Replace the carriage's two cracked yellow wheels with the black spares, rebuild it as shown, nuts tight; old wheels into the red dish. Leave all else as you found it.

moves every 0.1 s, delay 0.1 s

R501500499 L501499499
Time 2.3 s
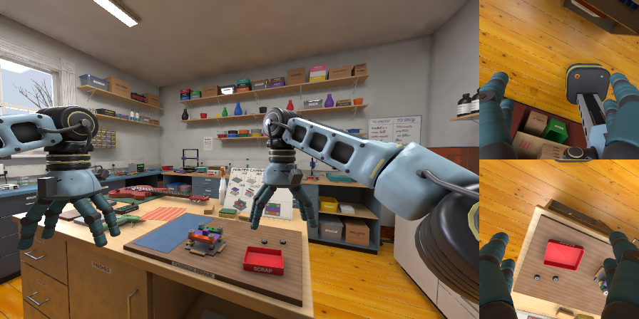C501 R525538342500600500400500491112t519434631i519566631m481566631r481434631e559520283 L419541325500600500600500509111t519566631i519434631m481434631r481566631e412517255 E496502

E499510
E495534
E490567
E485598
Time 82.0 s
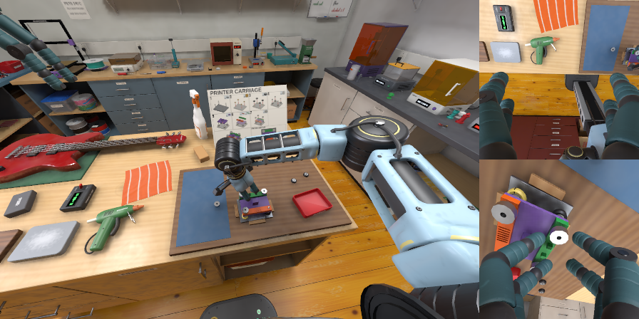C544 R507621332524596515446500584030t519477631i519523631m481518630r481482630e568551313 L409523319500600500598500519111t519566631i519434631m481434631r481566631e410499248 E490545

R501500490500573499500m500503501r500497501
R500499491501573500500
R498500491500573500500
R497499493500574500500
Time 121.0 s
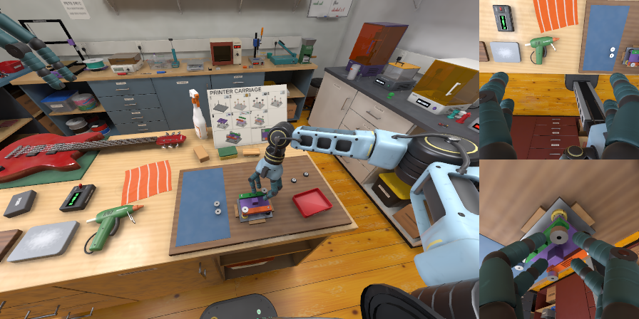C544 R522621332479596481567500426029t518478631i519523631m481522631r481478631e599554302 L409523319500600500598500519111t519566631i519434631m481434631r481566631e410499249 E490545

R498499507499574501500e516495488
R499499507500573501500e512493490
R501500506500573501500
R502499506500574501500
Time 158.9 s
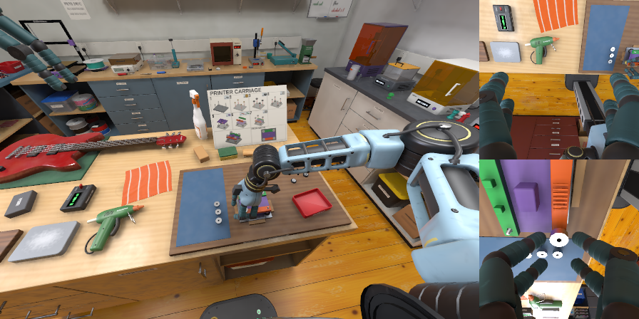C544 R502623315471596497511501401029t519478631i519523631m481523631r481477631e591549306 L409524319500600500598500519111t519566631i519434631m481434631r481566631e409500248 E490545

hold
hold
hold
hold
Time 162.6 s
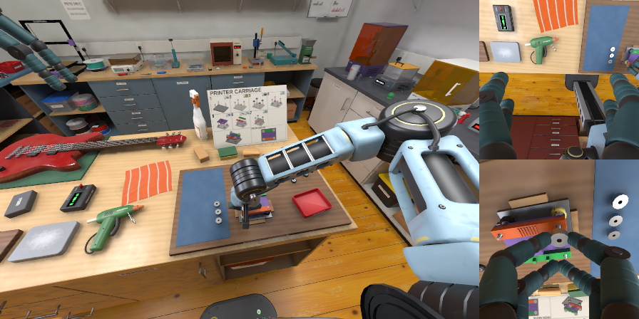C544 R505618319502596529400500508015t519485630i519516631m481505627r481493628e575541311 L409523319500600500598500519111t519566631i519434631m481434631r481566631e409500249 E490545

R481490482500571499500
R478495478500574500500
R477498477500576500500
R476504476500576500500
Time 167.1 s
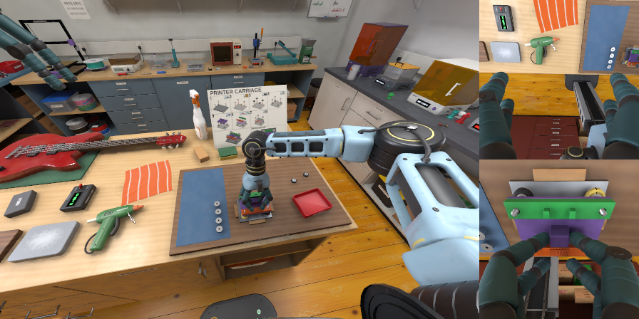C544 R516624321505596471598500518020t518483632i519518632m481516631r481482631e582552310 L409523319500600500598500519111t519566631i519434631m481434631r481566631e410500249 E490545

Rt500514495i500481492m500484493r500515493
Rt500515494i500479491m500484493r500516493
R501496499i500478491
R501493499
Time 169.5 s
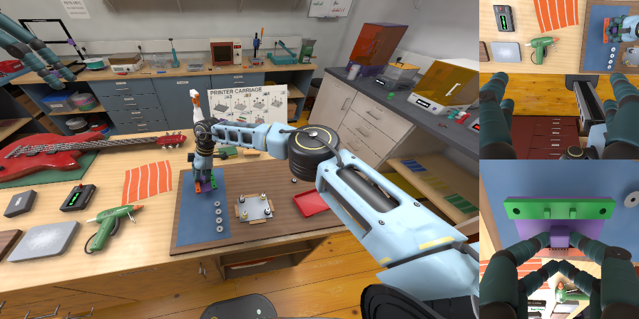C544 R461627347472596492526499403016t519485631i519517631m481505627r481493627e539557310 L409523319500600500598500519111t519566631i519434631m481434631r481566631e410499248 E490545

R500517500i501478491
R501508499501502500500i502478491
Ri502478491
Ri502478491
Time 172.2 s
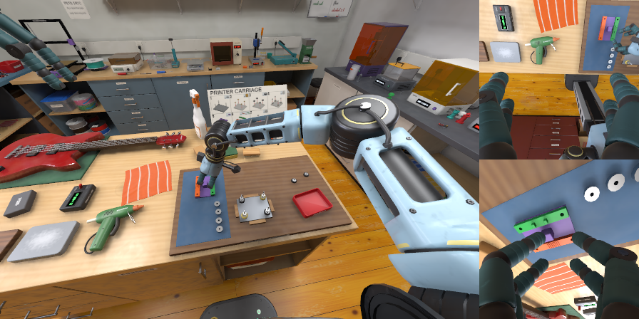C544 R475617339472596509474502403029t519477631i519523631m481521631r481478631e558541312 L409523319500600500598500519111t519566631i519434631m481434631r481566631e410499248 E490545

R564500449498540500500
R561502452498538500500
R552506460498533500500e534491489
R540511470498527500500e527507495
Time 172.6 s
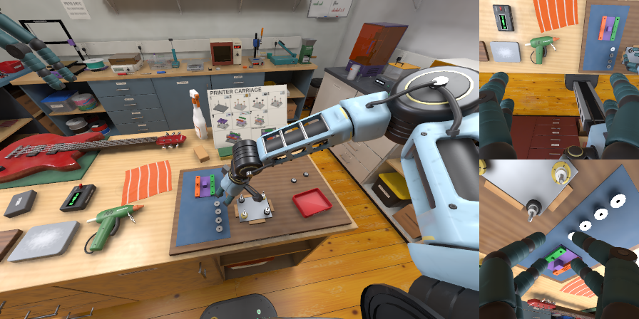C544 R498617323478595521432501427029t519477631i519523631m481522631r481478631e577528307 L409523319500600500598500519111t519566631i519434631m481434631r481566631e410500249 E490545

R526519480499519499500e518521502
R514527489e508530507
R506530494e503532508
R502527497e501529507
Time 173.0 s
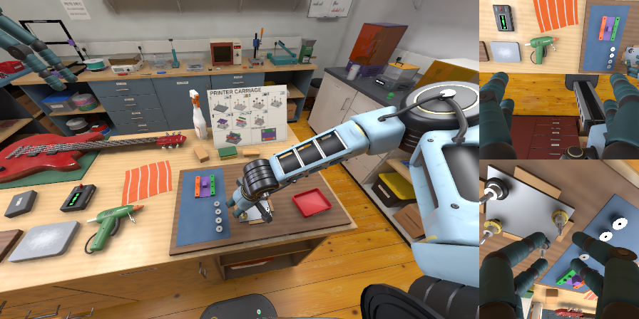C544 R504624318482596523421500439029t519477631i519523631m481522631r481478631e581534308 L409523319500600500598500519111t519566631i519434631m481434631r481566631e409500249 E490545

R501519498
R501510499
hold
hold
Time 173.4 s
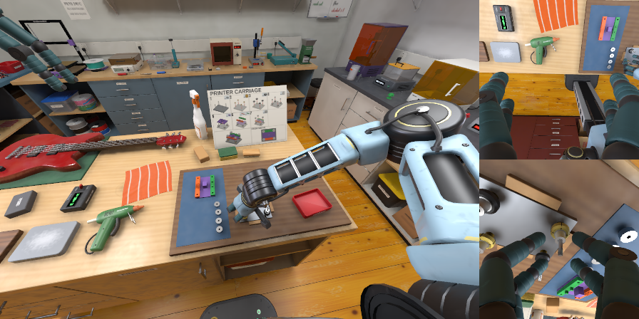C544 R504630318483596523421501439029t519477631i519523631m481522631r481478631e581542310 L409524319500600500598500519111t519566631i519434631m481434631r481566631e409500248 E490545

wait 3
R500500499
hold
R499500499
hold
hold
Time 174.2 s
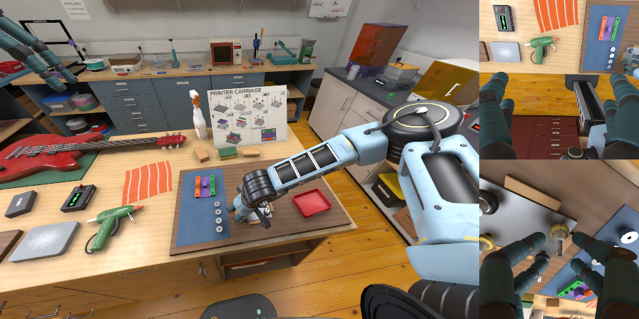C544 R504631318483596523421501439029t519477631i519523631m481522631r481478631e581542310 L409524319500600500598500519111t519566631i519434631m481434631r481566631e409500248 E490545

hold
R500499500500502501500t500506500i500493500m500494500r500506500
R499499500500504501500t500504500i500497500m500498500r500503500e503507500
Rt500505499i500492498m500493498r500508498
R500499500t500505500i500494500m500495500r500505500
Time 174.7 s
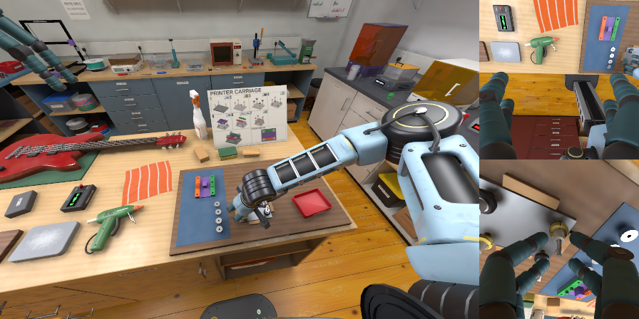C544 R504630318483596524419500441021t519481631i519519631m481519631r481481631e581543310 L409523319500600500598500519111t519566631i519434631m481434631r481566631e410500249 E490545

Rt500505500i500495500
Rt500504500i500496500m500497501r500503501
Rt500504500i500497500m500496500r500504500
Rt500501500m500499500r500502500
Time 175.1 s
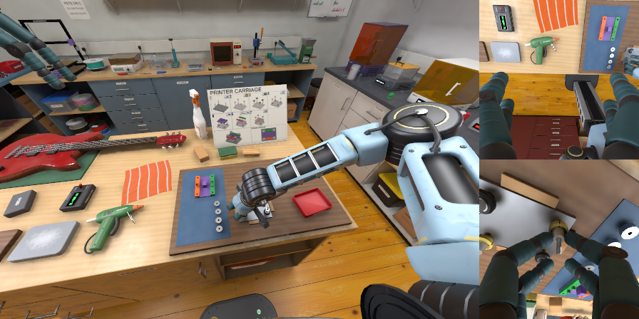C544 R504629319483596524419500442010t519487631i519513631m481514631r481486631e582543310 L409523319500600500598500519111t519566631i519434631m481434631r481566631e410499249 E490545

Rt500504499i500493498m500495498r500506498
R501499499t500507497i500488495m500491496r500510496
R501493499t500508496i500487494m500489495r500511495e504503499
R501486499t500509496i500487494m500491496r500509496
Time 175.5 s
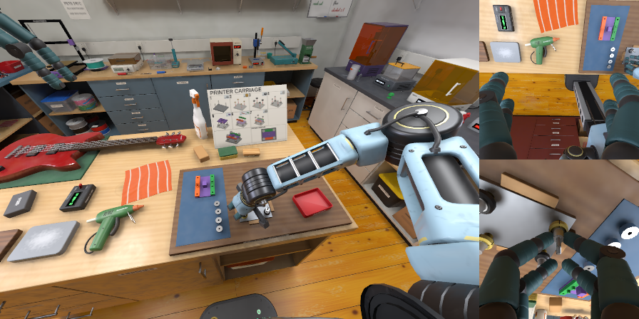C544 R504629319483596524419500442007t519488631i519511631m481509629r481492630e582543310 L409523319500600500598500519111t519566631i519434631m481434631r481566631e410499249 E490545

R501476499r500506497
R500467500m500494498
R499462506t500508497
R497462515
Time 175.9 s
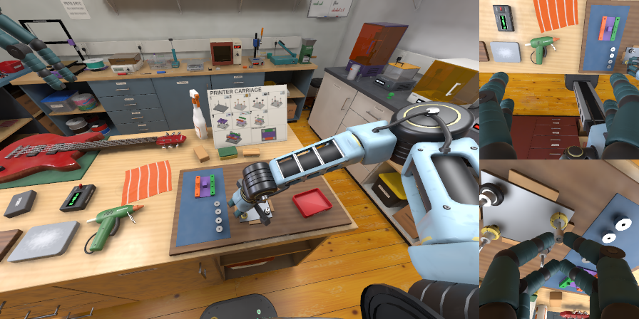C544 R504621319483596524419500442006t519488630i519511631m481507628r481494628e585540308 L409523319500600500598500519111t519566631i519434631m481434631r481566631e410500249 E490545

R495472528
R493485538
R493500537e489502505
R494510530
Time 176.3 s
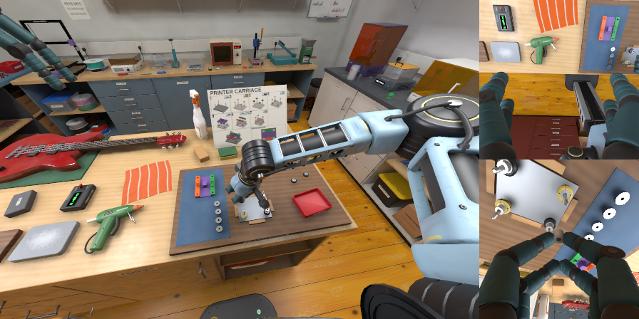C544 R502613328483596524419500442006t519488630i519511631m481507629r481494628e584539308 L409523319500600500598500519111t519566631i519434631m481434631r481566631e410499249 E490545

R497512518
R499510508
hold
R501503499
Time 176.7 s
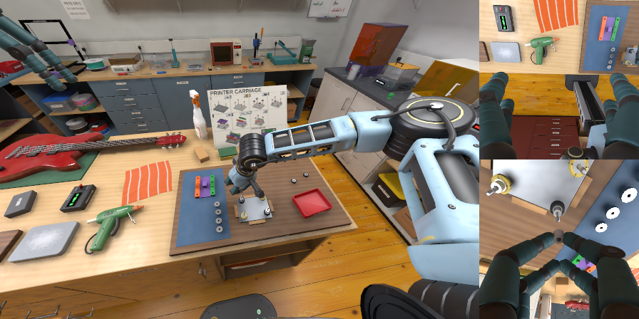C544 R500617334483596524419500442006t519488630i519511631m481507629r481494628e582540309 L409523319500600500598500519111t519566631i519434631m481434631r481566631e410500248 E490545

hold
hold
hold
R502504499t500510496i500484493m500491496r500509496
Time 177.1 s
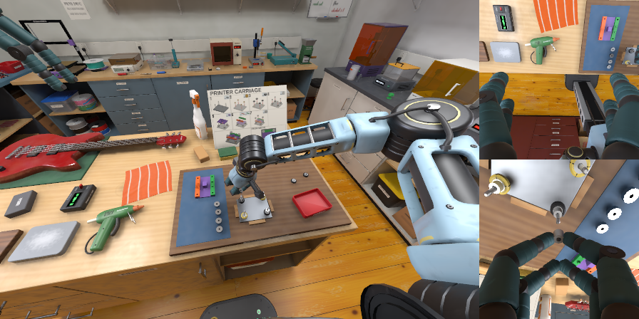C544 R500618334483596524419500442006t519488630i519511631m481507629r481494628e582541309 L409523319500600500598500519111t519566631i519434631m481434631r481566631e409500248 E490545

R502509498t500515493i500477488m500484491r500516491
R502511498t500516493i500475487m500483490r500517490
R502510498m500483490r500517490
R501508498
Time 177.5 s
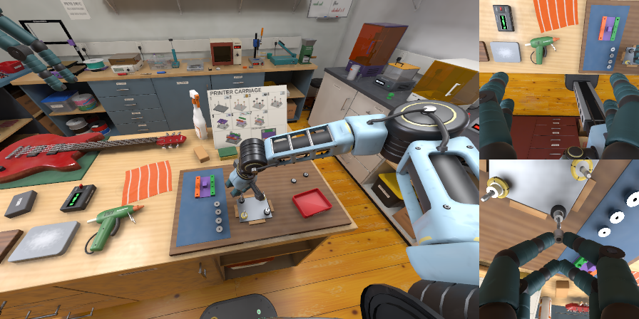C544 R501621334483596524419500442005t519489630i519511631m481506628r481495628e581542310 L409523319500600500598500519111t519566631i519434631m481434631r481566631e409500248 E490545

R501507499
R500506499
R501505499
R501507499
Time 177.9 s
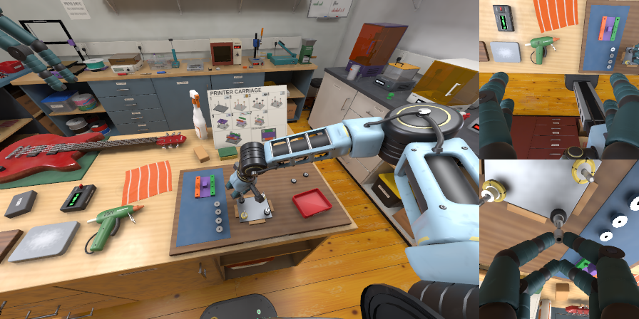C544 R501623334483596524419500442005t519489630i519511631m481506628r481495628e581543310 L409523319500600500598500519111t519566631i519434631m481434631r481566631e409500248 E490545

R501508499
R501510499
R501510499
R500509499
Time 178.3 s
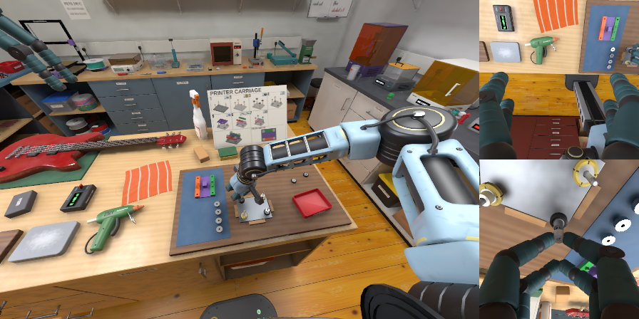C544 R501626334483596524419500442005t519489630i519511631m481506628r481495628e581544310 L409523319500600500598500519111t519566631i519434631m481434631r481566631e409500248 E490545

R500506499
hold
hold
R501501499
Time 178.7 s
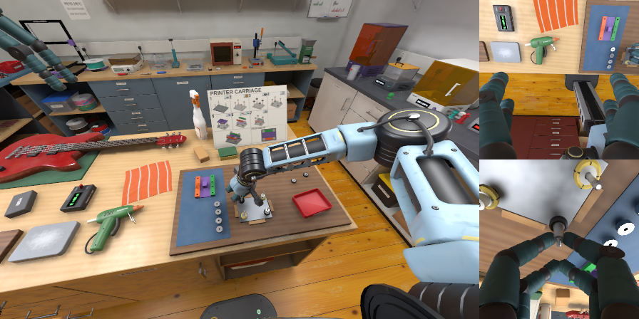C544 R501628334483596524419500442005t519489630i519511631m481506628r481495628e580546310 L409523319500600500598500519111t519566631i519434631m481434631r481566631e409500248 E490545

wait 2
R501500499t500508497i500487494m500491496r500509496
R501497499t500499500i500500501m500501500r500501500
R501485499t500498500i500502500m500502500r500498500
R501473498t500496500i500504500m500504500r500496500e502486497
R502468492t500490500i500511499m500511501r500488501e506481495
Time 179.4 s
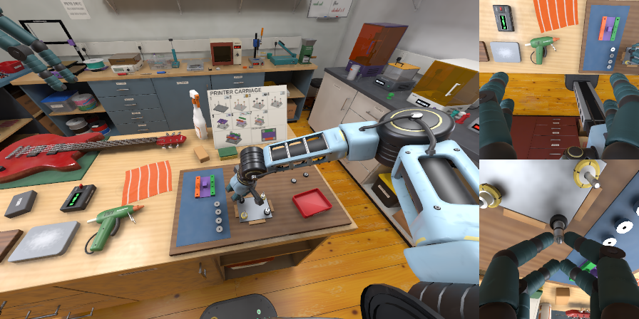C544 R501624334483596524419500442011t519486630i519513631m481508629r481493629e581544310 L409523319500600500598500519111t519566631i519434631m481434631r481566631e410500248 E490545

R503472483500499500500t500488501i500512500m500513502r500485502
R505482470500498500500t500492501i500509500m500512502r500487502
R506493462t500497500i500504500m500508501r500492501
R507505462500498500500r500495501
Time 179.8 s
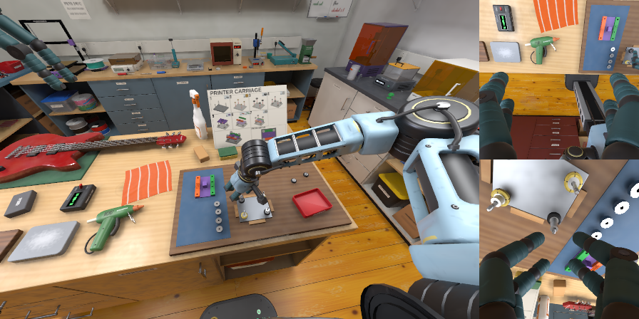C544 R502617328482595524419500441032t519476631i519524631m481521630r481479631e583539308 L409523319500600500598500519111t519566631i519434631m481434631r481566631e410500249 E490545

R506516469499498500500
R504529480
R502539489m500501500e492517506
R501538495e491517506
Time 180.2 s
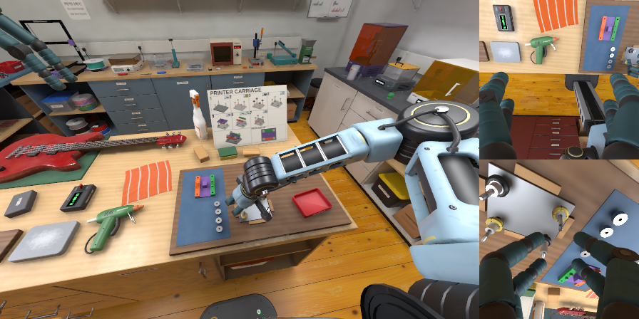C544 R504623319482596523420500439033t519476631i519524631m481524631r481476631e585541308 L409523319500600500598500519111t519566631i519434631m481434631r481566631e410500249 E490545

R501531498e495521504
R501519498
R501509498
hold
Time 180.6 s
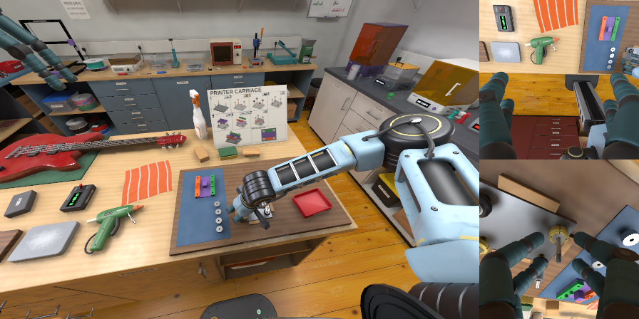C544 R504633318482596523421499439033t519476631i519524631m481524631r481476631e583547310 L409523319500600500598500519111t519566631i519434631m481434631r481566631e410500248 E490545

hold
hold
R500499500501502499500t500505500i500495500m500495500r500506500
R501499500501503499500t500510500m500490500
Rt500504500i500495500m500494500r500506500
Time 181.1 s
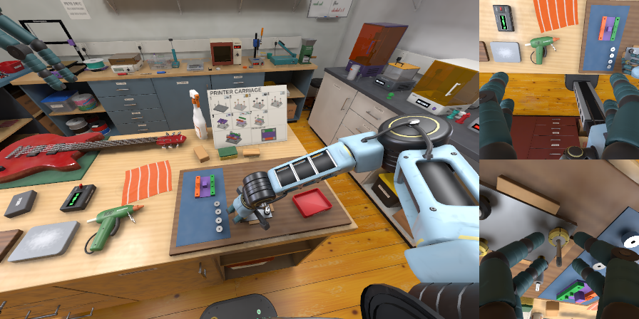C544 R504633318482596523420500440031t519477631i519524631m481523631r481477631e583548310 L409523319500600500598500519111t519566631i519434631m481434631r481566631e410500249 E490545

R500500499500502500500t500505500i500495500m500496500r500506500
Rt500501500i500498500m500499500r500502500
R500498499t500505499i500494498m500495499r500506498
R501491499t500508497i500489496m500490497r500509496
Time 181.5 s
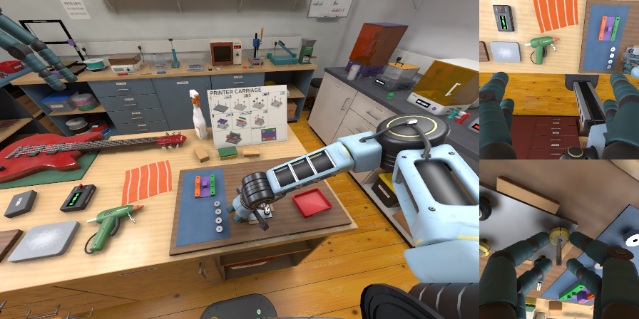C544 R504633318483596524419501442021t519482631i519519631m481517631r481484631e582548310 L409523319500600500598500519111t519566631i519434631m481434631r481566631e410500249 E490545

R501481499t500509496i500487495m500489495r500511495
R500467499m500492497
R501457499t500509497i500487495m500495498r500505498
R507460499e512480492
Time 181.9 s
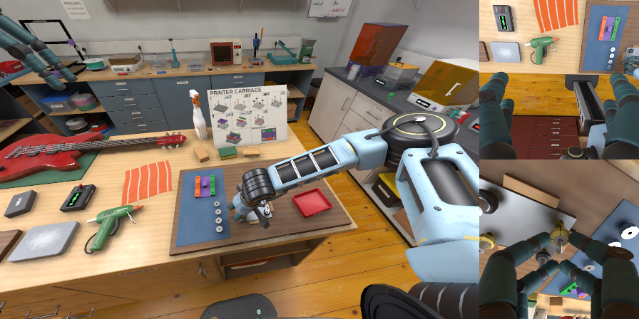C544 R504626318483596524419500442019t519484630i519518631m481507627r481493627e585544309 L409523319500600500598500519111t519566631i519434631m481434631r481566631e410500248 E490545

R516469500500501500500e518484489
R531480503500502500500e532490482
R545488505500503500500e542499475
R559494507500504500500e555504464
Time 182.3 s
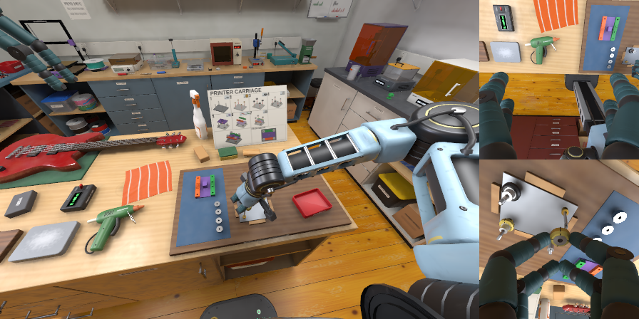C544 R508617319483596524418500443018t519484630i519518631m481507627r481493627e591541306 L409523319500600500598500519111t519566631i519434631m481434631r481566631e410500249 E490545

R569498508500505500500
R575499508500505499500
R577500508500505499500
R577500509500505499500
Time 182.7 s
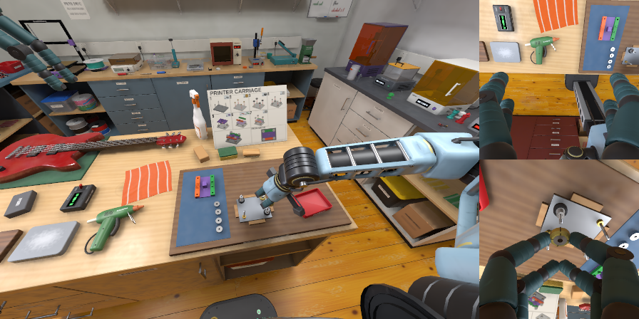C544 R532615323484595525415500447018t519484630i519518631m481507627r481493627e615545287 L409523319500600500598500519111t519566631i519434631m481434631r481566631e409500249 E490545

R576501508500506499500
R575501508500506499500
R571504507500505499500
R561512506500504499500
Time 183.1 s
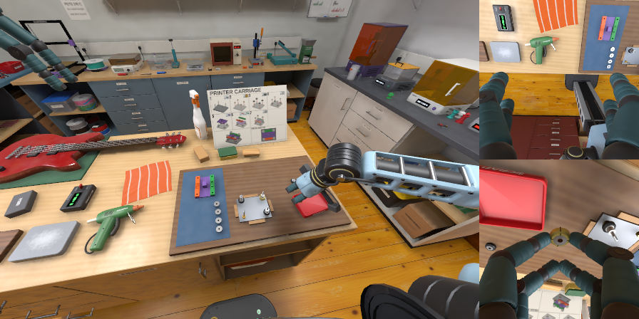C544 R556615327485595526412500452018t519484630i519518631m481507627r481493627e626554265 L409523319500600500598500519111t519566631i519434631m481434631r481566631e409500249 E490545

R549522505500504499500
R532529503500504498500
R519529501
R509521500500502499500
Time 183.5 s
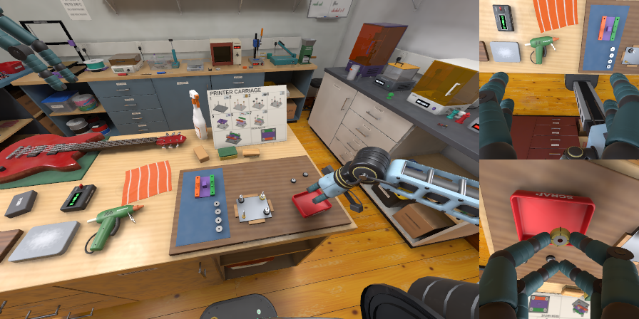C544 R570621329486595527411500455018t519484630i519518631m481507627r481493627e628556258 L409523319500600500598500519111t519566631i519434631m481434631r481566631e409500249 E490545

hold
R501504499
hold
hold
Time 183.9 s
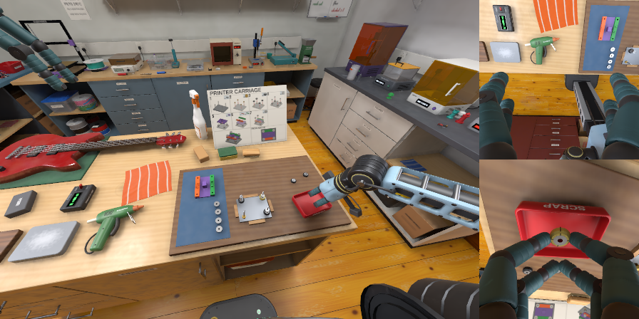C544 R573626329487596527410500457018t519484630i519518631m481507627r481493627e628557257 L409523319500600500598500519111t519566631i519434631m481434631r481566631e409500249 E490545

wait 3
R499499499
hold
hold
R497501498
R495504497500501500500
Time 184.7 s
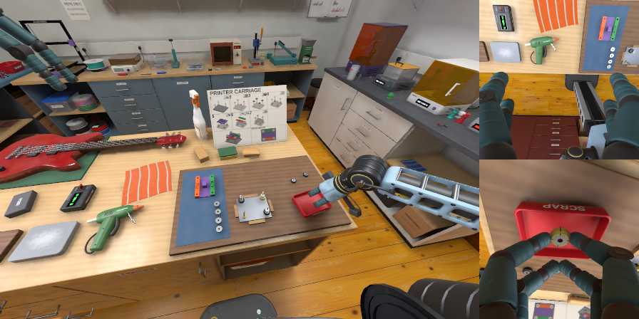C544 R572627329488596527410500457018t519484630i519518631m481507627r481493627e628556258 L409523319500600500598500519111t519566631i519434631m481434631r481566631e409500249 E490545

R495510496
R497516497500502500500
R499521498
R499523498
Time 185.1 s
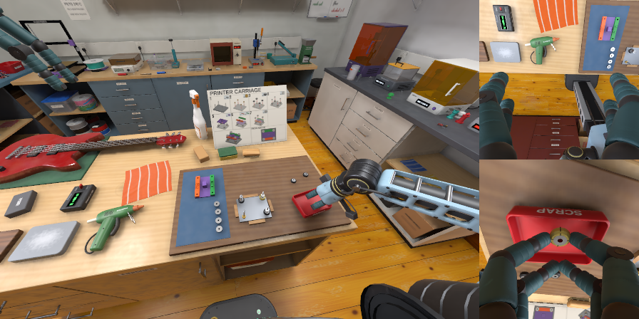C544 R571631328488596527409500458018t519484630i519518631m481507627r481493627e627556260 L409523319500600500598500519111t519566631i519434631m481434631r481566631e409500249 E490545

R500517499
hold
hold
hold
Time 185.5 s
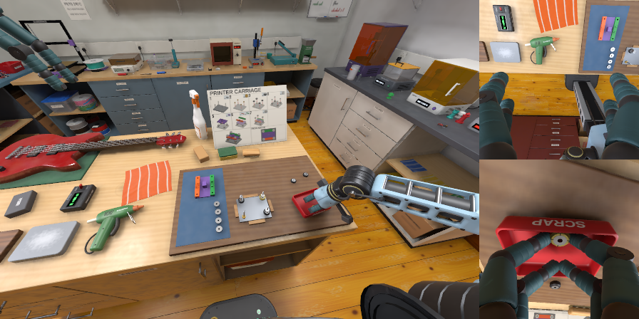C544 R571635328488596527409500459018t519484630i519518631m481507627r481493627e627556261 L409523319500600500598500519111t519566631i519434631m481434631r481566631e409500249 E490545

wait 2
R500500499t500504499i500493498m500499500r500501500
R500497499t500499500i500500501m500501500r500501500
R500488499t500498500i500502500m500502500r500498500
R499477500t500496500i500504500m500504500r500496500
